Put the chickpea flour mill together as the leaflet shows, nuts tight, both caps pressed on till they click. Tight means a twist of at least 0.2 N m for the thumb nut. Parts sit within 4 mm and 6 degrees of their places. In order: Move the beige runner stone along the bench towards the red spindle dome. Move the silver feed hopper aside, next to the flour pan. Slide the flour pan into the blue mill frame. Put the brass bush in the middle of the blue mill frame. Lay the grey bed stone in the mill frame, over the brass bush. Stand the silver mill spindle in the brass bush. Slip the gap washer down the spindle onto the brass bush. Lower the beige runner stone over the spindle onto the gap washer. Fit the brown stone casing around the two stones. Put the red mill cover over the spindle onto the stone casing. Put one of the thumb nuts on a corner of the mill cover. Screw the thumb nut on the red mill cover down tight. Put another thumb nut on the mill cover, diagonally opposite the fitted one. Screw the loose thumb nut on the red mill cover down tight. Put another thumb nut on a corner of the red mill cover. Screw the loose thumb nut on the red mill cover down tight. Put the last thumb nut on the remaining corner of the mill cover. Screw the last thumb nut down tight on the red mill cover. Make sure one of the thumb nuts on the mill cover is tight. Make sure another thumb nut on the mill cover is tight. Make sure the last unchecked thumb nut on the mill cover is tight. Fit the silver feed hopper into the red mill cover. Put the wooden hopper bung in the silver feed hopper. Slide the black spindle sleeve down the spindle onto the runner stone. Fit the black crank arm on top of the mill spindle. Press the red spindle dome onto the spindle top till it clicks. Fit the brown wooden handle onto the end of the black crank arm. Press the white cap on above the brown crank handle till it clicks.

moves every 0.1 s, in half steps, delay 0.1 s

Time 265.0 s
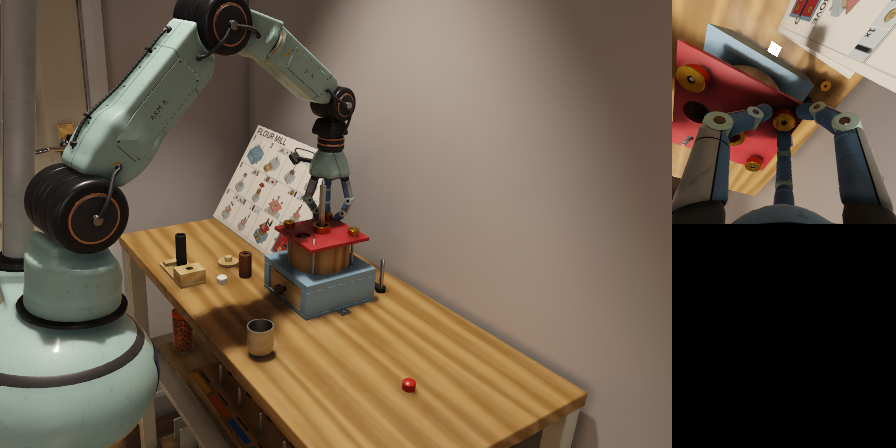C521 R501620572500600500584500555033t500476646i521512647m479512647e448517517

R500500500500380500500t500510501m509495500
R500500500500382500500t500505500i495497500m505497500
R500500500500382500500t500503500i495497500m505497500
R500500500500388500500t500505498i497498498m504498498
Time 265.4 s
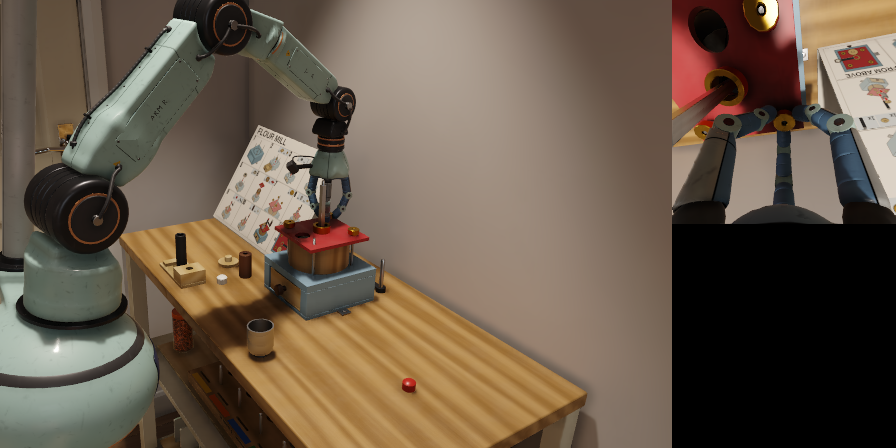C521 R501620572500600500499500600022t500481648i517510647m483509647e448517517

R500502500500430500500t500510496i491495495m511495495
R500502500500476500500t500515493i486491491m517492490
Rt500516493i484490491m519491490
Rt500515493
